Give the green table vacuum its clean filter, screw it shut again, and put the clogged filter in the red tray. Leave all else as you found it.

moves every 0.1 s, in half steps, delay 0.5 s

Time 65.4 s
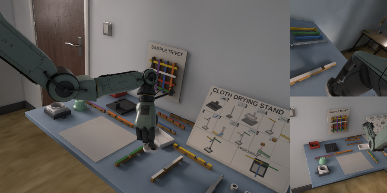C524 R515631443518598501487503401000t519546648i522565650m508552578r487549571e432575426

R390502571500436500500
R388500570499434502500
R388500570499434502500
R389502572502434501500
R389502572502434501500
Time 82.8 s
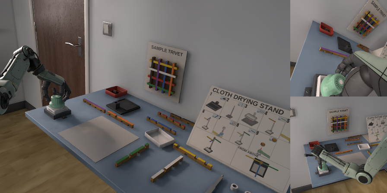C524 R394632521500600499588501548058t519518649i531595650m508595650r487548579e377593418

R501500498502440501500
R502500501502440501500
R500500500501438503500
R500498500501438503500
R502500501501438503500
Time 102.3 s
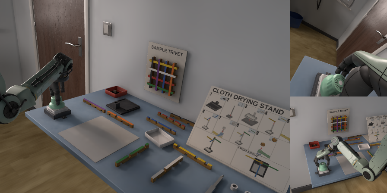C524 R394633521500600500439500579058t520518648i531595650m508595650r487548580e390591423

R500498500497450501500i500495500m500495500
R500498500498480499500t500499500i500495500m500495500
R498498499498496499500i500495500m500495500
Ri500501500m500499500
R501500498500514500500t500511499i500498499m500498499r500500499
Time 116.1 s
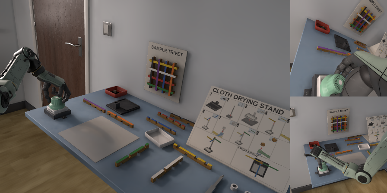C524 R395633521500600500597500526052t518520648i532591650m508592650r487550569e375591425

R500500500500436500500
R501498498502428501500
R501498498502432501500t500502500i500498500m500498500
R502498501502442501500t500505500i500495500m500495500
R502500501502456501500m500495500
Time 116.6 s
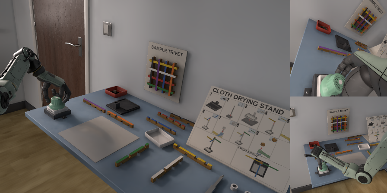C524 R394634521500600499593500538059t519517648i530595650m508595649r487548578e376592422

R500500500502476501500t500504500i500495500m500495500
Rt500499500i500495500m500495500
R500498500t500499500i501500500m500499500
R500500500500504500500t501513498i500495499m500494498r500500499
R500500500500520500500t502526495i499489498m500489496r500500496
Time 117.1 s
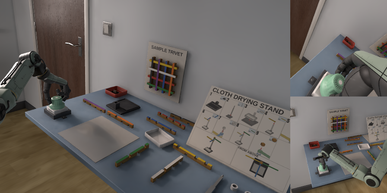C524 R395633521500600499557501582051t519521648i530591650m508591650r487548579e379595411

R500500500500536500500t503533492i498484497m500484495
R500500500500548500500r500500496
R500500500500554500500t506532491i498483496m499482494r500500497
R501500498498556499500t508532491r500500497
R501500498498554499500i497484496r500501497
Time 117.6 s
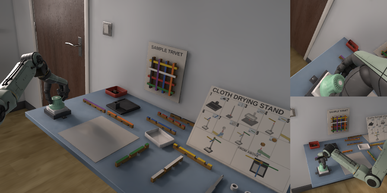C524 R395633521500600500560501580046t519523648i531588650m508589650r487548578e379595411

R501500498498548499500
R500500496498540499500t516532492m498481494r500501497
R501498494498526499500t520532492m498479494r500501497
R502498492t524532492
Rt526532492r500501498
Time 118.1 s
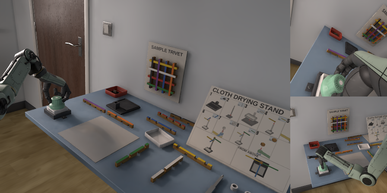C524 R394633522500600500590500544044t511525648i533585650m509589650r487549572e377593420

Rt527533491r500502499
Rt517524496i497490498m498485496r500501499
Rt506507500i499497500m499495499r500499501
Rt499500500i499500500m500501500
Rt500499500i499501500
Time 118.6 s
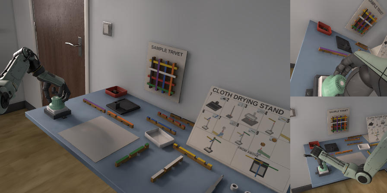C524 R394633522500600501595499530043t506526647i533584649m510590650r487551568e375591424

R500500496
Rt500499500i500500499m500501500
Rt499497500i500502500m500503500
Rt504492501i499507500m500506500r500499504
Rt509494501i498508500m499505500r500499507
Rt510497501i497505500m499502500r500499507
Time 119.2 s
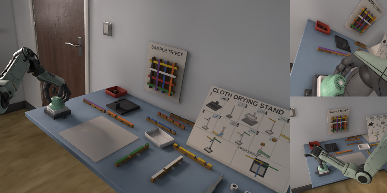C524 R395633521500600500596500527047t506523647i534587650m510592650r487550568e375591425

R500496500t508500501r500499506
R500480500t505497500i499503500m499503499r500500504
R500462500t503495500i500505500m499505500r500500503
R500446500502500501500m500503500
R500438496507500500500
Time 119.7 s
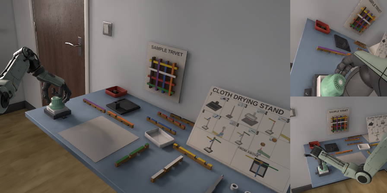C524 R395633521500600500596500526061t514517648i532595650m509598650r487549575e375591425

R500436488523500497500m500499500
R499438478540500495500
R496444470554500494500
R497450466562500492500
R497456466564500493500
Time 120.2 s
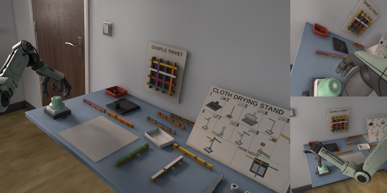C524 R395622521500600503596499526069t519512649i531600650m509601650r487548580e375591426

R495462472560500495500
R498472480547500495500
R498482487533500496500
R499492495
hold
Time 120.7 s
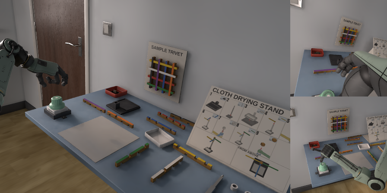C524 R394606516506587550596481521070t519512649i531600650m508601650r487548580e378597399

R500500500502500501500
hold
hold
hold
hold
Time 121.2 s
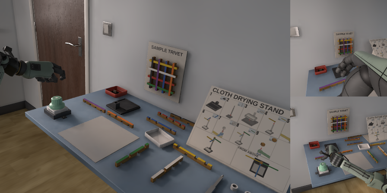C524 R394601513508571570595474515070t519512649i531600650m508601650r487548580e380597386

hold
hold
hold
hold
hold
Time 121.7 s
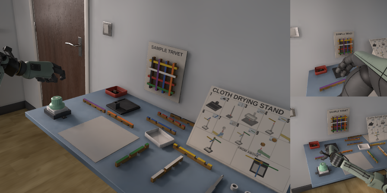C524 R394601513508571570595474515070t519512649i531600650m508601650r487548580e380597386

hold
hold
hold
hold
hold
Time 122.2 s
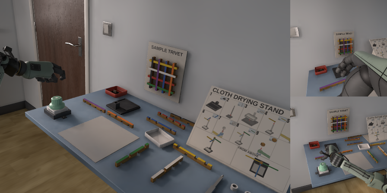C524 R394601513508571570595474515070t519512649i531600650m508601650r487548580e380597386

done
